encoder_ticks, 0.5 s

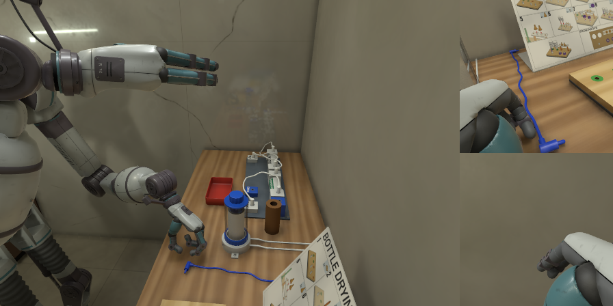R joints 57 32 -8 121 55 -72 91, 686 -140 649, 31 93 -21, 95 -32 1, 119, tips 21 -14 152, 30 130 154, 6 130 155. L joints 23 13 -25 107 22 -69 31, 622 -17 33, -4 -40 -92, -99 12 0, 13, tips 24 -35 133, 26 -82 135, 9 -55 93. Torso joints 552. Base. Camera 841 -648 724, -10 89 -44, 99 11 -1
2699,2414,1962,3429,2670,1232,3082,119,21,-14,152,30,130,154,6,130,155,2308,2200,1760,3270,2296,1264,2405,13,24,-35,133,26,-82,135,9,-55,93,552,0,0,2048

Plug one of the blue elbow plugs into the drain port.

2698,2414,1962,3428,2670,1233,3082,119,21,-14,152,30,130,154,6,130,155,2323,2186,1732,3236,2278,1285,2422,13,24,-35,133,26,-82,135,9,-55,93,553,0,0,2048
